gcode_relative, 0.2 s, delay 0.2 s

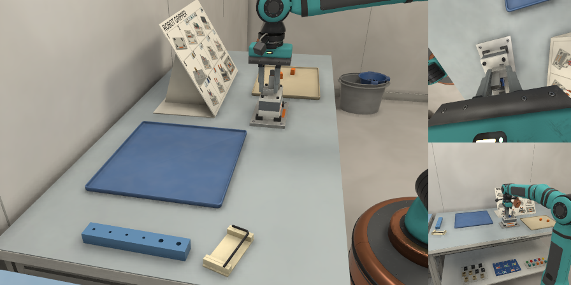R 580 200 96, 0 0 -100, 97 22 0, 28. Camera 254 1189 495, 39 -78 -48, -90 -44 -2

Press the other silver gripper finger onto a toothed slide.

G91 G1 X0.0 Y-0.1 Z-2.7 A0.1 B0.0 C0.0 S42.5
